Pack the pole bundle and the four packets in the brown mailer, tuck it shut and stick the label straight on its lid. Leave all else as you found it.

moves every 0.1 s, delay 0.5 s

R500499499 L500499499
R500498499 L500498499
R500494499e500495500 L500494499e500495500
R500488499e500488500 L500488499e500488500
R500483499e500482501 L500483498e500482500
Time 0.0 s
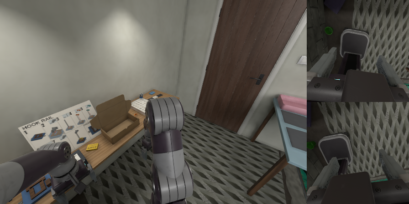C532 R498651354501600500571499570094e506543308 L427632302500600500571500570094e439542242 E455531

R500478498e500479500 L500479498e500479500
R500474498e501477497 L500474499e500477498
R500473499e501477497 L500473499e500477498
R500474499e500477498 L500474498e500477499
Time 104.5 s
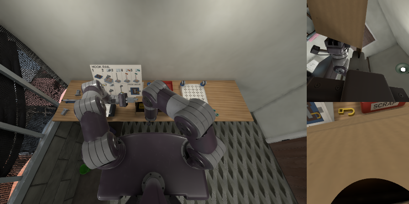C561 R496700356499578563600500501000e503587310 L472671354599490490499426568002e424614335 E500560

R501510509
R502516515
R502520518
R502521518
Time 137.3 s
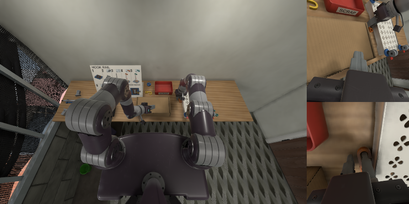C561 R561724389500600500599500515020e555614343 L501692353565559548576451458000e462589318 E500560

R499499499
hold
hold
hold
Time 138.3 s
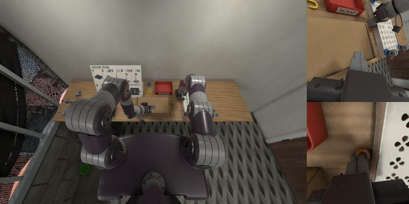C561 R561724389500600500599500514006e555613344 L501692353565559548576451458000e462589318 E500560

R494498492499525500500
R493499492500525500500
R493499492500525500500
R493499492500524500500
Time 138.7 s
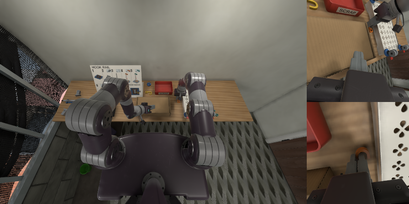C561 R558721387500600500600500493006e553610344 L501692353565559548576451458000e462589318 E500560

R494499493500523500500
R495501494500519500500
R497505496500512500500
R498508497500506500510
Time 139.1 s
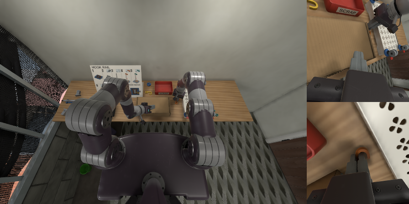C561 R555721384500600500588500453006e551607344 L501692353565559548576451458000e462589318 E500560

R499506498500502500508
R500502499
hold
hold
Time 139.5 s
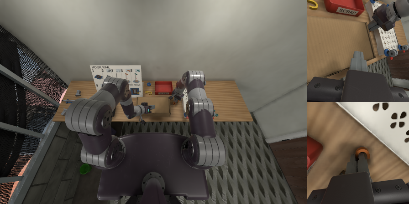C561 R553722382500600500572500431006e550606344 L501692353565559548576451458000e462589318 E500560

hold
R500488500 L486501499500500500530
R500476499 L470503499
R499469498500498500500 L455504499
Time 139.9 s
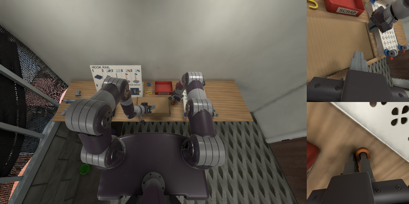C561 R553724382500600500571500429014e550608344 L501692353565559548576451458000e462589318 E500560

R499469497500495500500 L447504499
R501471494500490500500 L444505499e449506497
R503474491499485500536 L446505499
R504475490499482500500 L455505499
R504475490500481500500 L466503500
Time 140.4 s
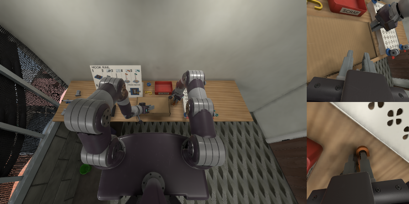C561 R553718381500600500571500430014e550600344 L493693353565559548576451458030e452590320 E500560

R504475490500481500500 L482501500
R504476491500481500500 L494500500
R504479492499483500500
R503482492499486500500
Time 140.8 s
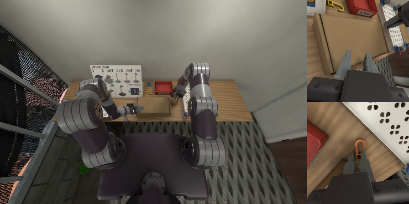C561 R554708380500600500580500440018e551591342 L473695353565558548576451457030e437592319 E500560

R501489495 L500499499
R500496498500498500500
hold
hold
